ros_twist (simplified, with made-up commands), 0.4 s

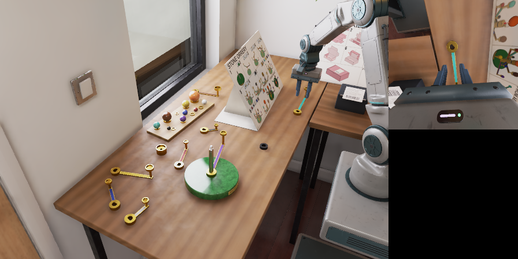R 374 -370 77, 0 0 -100, 100 -4 0, 30. Base. Camera 197 893 758, 40 -71 -58, -88 -47 -3

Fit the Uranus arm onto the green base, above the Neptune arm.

twist: {linear: {x: 0.004, y: 0.001, z: -0.095}, angular: {x: 0.00, y: 0.00, z: 0.04}}
gripper: {position: 0.030}
cmd_vel: {linear: {x: 0.000, y: 0.000}, angular: {z: 0.000}}
